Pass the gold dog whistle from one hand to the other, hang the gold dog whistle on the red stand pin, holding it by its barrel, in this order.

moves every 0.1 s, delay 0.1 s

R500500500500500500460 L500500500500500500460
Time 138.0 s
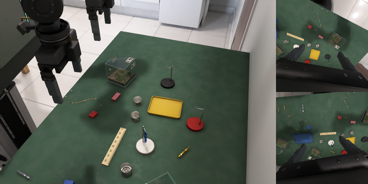C542 R453594366500600500521500598110e435505308 L468594435500600500521500598110e476506495

R504503500500503500460 L501500499499499501460
R510508500501508500460 L502499497499497503460
R520515500502516501460 L504498495497494506460
R529522499503524501460 L506497492495491510460
R536527499503529501471 L509496489494488513460
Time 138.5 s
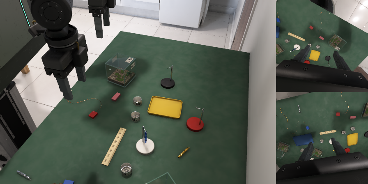C542 R458598365500600502536498593054e438508308 L469593434494600497515504599071e477508496

R539529499503531501500 L510495487493486515468
R539529498503531501500 L509495486493486515500
R539529498504532500500e517526500 L509494486492486515500
R538528498504532500500 L509494485492485515500
R539528499504532500500 L510493485492485515500
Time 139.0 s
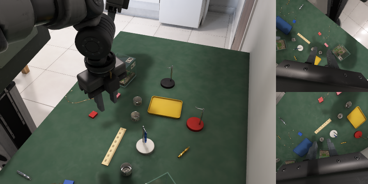C542 R479614364500600509582495557032e449524307 L474590426469593480486517598032e483519504

R539529499503532500500 L510494486493485515500
R539529499503531500500 L511493486493486515500
R539529499504532500500 L511493485492486516500
R539528498504532500500 L511493485492485516500
R539528498504532501500 L511493485492485515500
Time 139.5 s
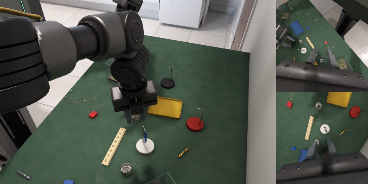C542 R497627363505599513599494511032e456536309 L479587419454580461460520589032e487528508

R540528499503531501500 L511492486492485515500
R540528499503531500500 L512492486492486515500
R540528499503532500500 L512492486492486515500
R539528498504532500500 L512493485492486515500
R539528498504531500500 L513492485492485515500
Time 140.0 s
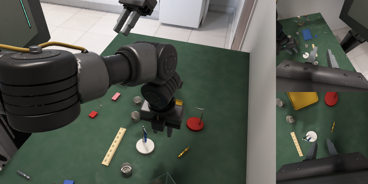C542 R517642361510598515590497457032e463551315 L485583412448561440434516573032e490543513

R535529499503528500500 L514492486492485516500
R528530499502522500500 L514492486492485516500
R518530500501514499500 L514492487492485515500
R509530500501507499500 L513492486492485515500
R502526500 L513492486493486515500
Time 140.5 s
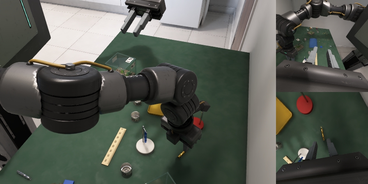C542 R531657360515598514568500427032e467566326 L492579404453538421415503552032e491558517

R500521499 L512492487493487514500
R500515500 L511494490494489511500
R500509500 L507496494496492507500
R500504501 L504498497498496504500
L501499498499498502500
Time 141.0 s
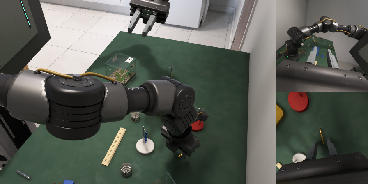C542 R531665360515598514567500426032e468573328 L497576399462523410407489536032e490570519

hold
hold
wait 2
R500501500
R501503500
R501505500
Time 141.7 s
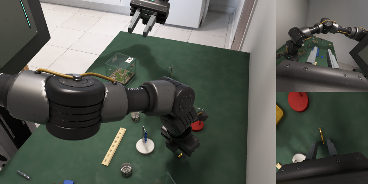C542 R531666360515598514567500426032e468574328 L497576399463522410407488535032e490571519

R502505500499500500500
R501505500
R501505500
R500505499
R500505500
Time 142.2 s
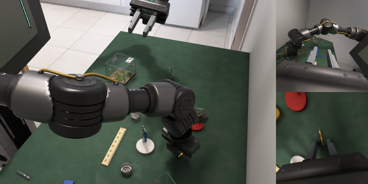C542 R532668360515598514567500426032e468575330 L497576399463522410407488535032e490571519

R500505500
R500504500
hold
R500502500
R500502500
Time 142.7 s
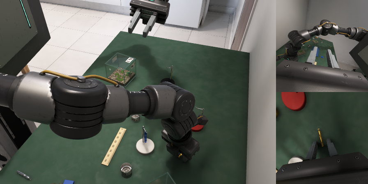C542 R532670360515598514567500426032e468577331 L497576399463522410407488535032e490571519

R500503500
R500503500
R500500500
hold
hold
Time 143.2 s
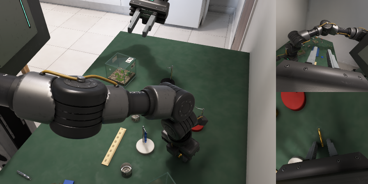C542 R532671360515598514567500426032e468577331 L497576399463522410407488535032e490571519

hold
hold
hold
R500500500500500500468
hold
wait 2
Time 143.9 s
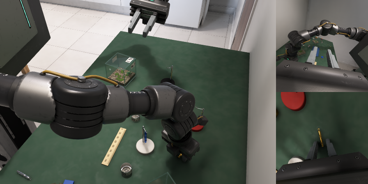C542 R532671360515598514567500426021e468577331 L497576399463522410407488535032e490571519

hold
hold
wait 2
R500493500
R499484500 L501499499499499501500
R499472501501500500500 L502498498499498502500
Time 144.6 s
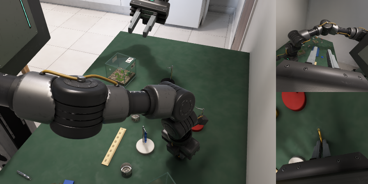C542 R532668360515598513567500426007e468575330 L497576399463521409407488535032e490571519

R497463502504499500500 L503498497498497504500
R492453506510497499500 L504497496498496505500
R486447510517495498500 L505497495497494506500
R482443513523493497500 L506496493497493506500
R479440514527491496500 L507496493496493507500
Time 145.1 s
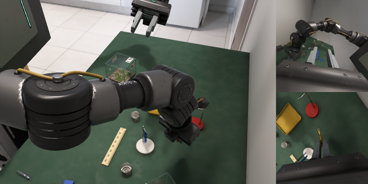C542 R528648363517594529571509430007e465565318 L499575397468515406406482529032e490574519

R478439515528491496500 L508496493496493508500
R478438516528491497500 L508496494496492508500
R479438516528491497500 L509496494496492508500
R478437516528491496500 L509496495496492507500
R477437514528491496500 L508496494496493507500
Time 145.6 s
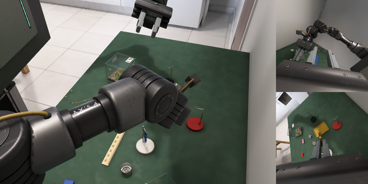C542 R518617371516569570581531451007e451563294 L504573394479506402406470518032e489580519

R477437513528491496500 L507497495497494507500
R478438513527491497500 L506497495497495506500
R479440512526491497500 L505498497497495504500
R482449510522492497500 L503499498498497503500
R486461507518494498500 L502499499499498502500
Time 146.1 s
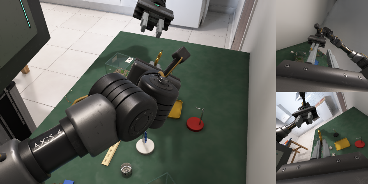C542 R507586378508531595589540480007e442569283 L507572391488499401408462511032e488585518

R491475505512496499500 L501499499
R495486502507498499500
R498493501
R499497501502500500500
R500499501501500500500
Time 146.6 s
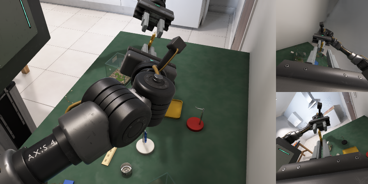C542 R503577379504516599591540490007e440574282 L507571391489499401409461510032e488585517

hold
R500500500
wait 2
L500499497501500500500
L500499493502500500500
L500498486504501500500
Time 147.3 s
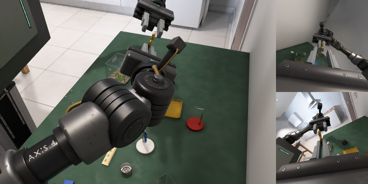C542 R503577380504516599591540490007e440574282 L507571390489500401409460510032e489585516

L500498482506502500500
L499498480505502500500
L498499481504502500500
L498500484
L498500488
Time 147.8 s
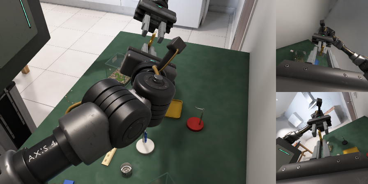C542 R503577380504516599591540490007e440574282 L506571381486507401409460510032e493580507

L499501493
hold
hold
hold
L499500500500500500468
hold
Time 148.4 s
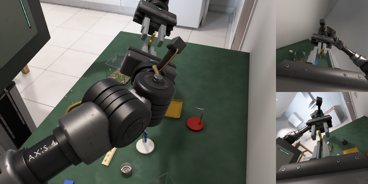C542 R503577380504516599591540490007e440574282 L506571379486507401409460510032e494580506

hold
hold
hold
hold
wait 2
R500500500500500500515
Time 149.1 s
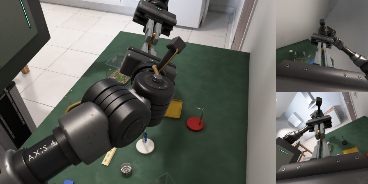C542 R504577380504516599591540490007e440574282 L506571379486507401409460510007e494580506

hold
hold
hold
R499499497
R499498492
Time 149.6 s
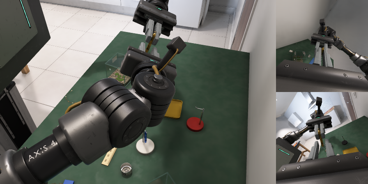C542 R504577380504516599591540490022e440574282 L506571379486507401409460510007e494580506

R499497483 L502504501501498500500
R499496474 L506513502503494500500
R499495467 L512528505507488499500
R500494464 L519543508511481499500
R500494464 L524554511513477498500
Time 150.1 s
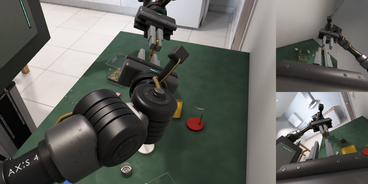C542 R503575368504516599591540490022e435572278 L509578380497514401408460497007e493581507

R499494465 L526559513514476498500e496509505
R499495471 L526559514515475498500
R500496478 L526558514515474498500
R500498487 L525558514515475498500
R500499494 L525558515515475498500
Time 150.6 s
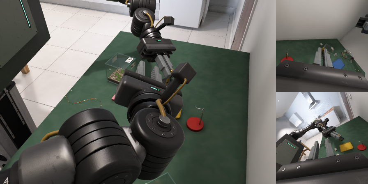C542 R502572353504516599591540490022e430568274 L523608386539536415418470450007e491587509

L525559516515475498500
R500500500 L524558516515474498500e502520474
L523556516514475498500e501520470
L522554515514475498500e500522467
L520547513512479499500e499519469
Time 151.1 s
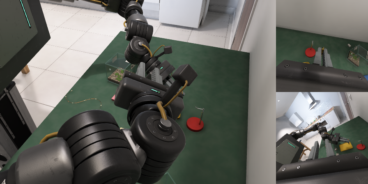C542 R502572353504516599591540490022e429568274 L536639394572552454450492414007e491599495

L517534508508485499500
L514521502504492499500
L513512498
L511506497
L509504497
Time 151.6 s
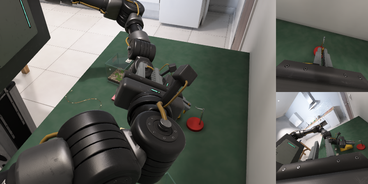C542 R502572353504516599591540490022e429567274 L544650395578554469463500407007e491602487

L506503497
L504502498
L502501499
hold
hold
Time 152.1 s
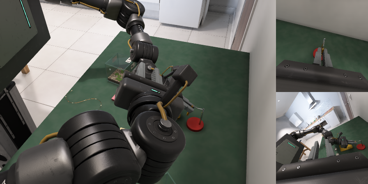C542 R502572353504516599591540490022e429568274 L546651394578554469463500407007e491602485

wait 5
L501500500
L502501499
L503501498
L504501498
L504501499
L504502499
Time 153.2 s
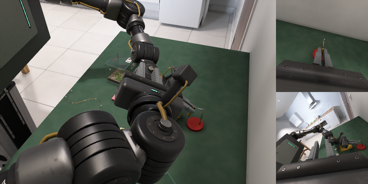C542 R502572353504516599591540490022e429568274 L547652394578554469463500407007e491602484

L503502499
L503501499
L504501498
L504502498
L504502498
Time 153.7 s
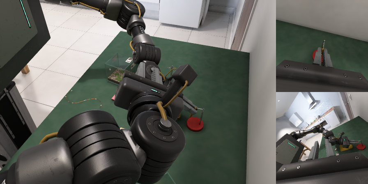C542 R502572353504516599591540490022e429568274 L549653393578554469463500407007e491601483

L505502499
L505501498
L504500498
L503500499
hold
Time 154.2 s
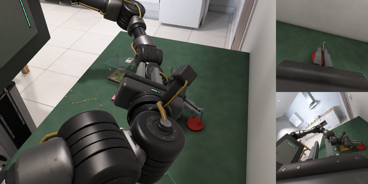C542 R502572353504516599591540490022e429567274 L551653392578554469463500407007e491601481

hold
hold
L500500500501500500519
hold
hold
hold
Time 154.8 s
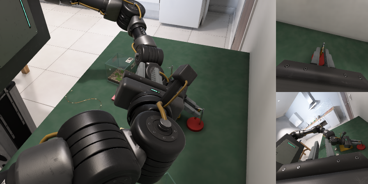C542 R502572353504516599591540490022e429568274 L551653392578554469463501407022e492601481

hold
hold
L498499501
L495497502
L490493504
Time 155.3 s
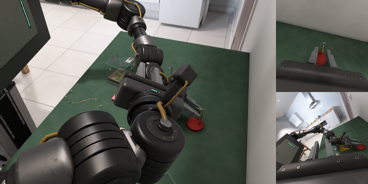C542 R502572353504516599591540490022e429568274 L551653392578554469463501407026e492601481

L485489506
L479486508
L474483509
L474483510
L480485508
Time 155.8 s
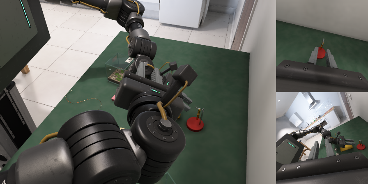C542 R502572353504516599591540490022e429568274 L541647396578554469463501407026e491602487

L488491505
L494496502
hold
hold
hold
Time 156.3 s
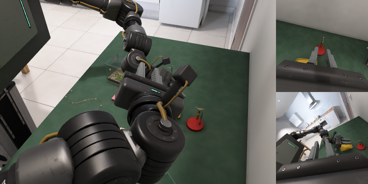C542 R502572353504516599591540490022e429568274 L537643398578554469463501407026e490604490

hold
hold
hold
hold
hold
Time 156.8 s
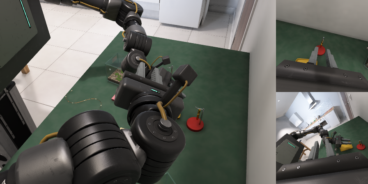C542 R502572353504516599591540490022e429568274 L537643398578554469463501407026e490604490

done
